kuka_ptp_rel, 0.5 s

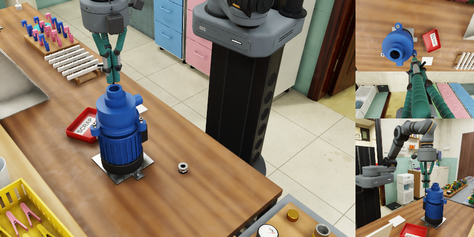R joints -55 69 37 64 -27 93 -80, 578 27 229, 1 0 -100, 62 -78 0, 4. Torso joints 752. Base. Camera 1048 639 732, -58 -50 -64, -66 75 1

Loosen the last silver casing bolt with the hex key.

PTP_REL {A1 -5.04, A2 5.28, A3 3.82, A4 -7.36, A5 -2.27, A6 4.75, A7 61.76}
GRIP(0.0)
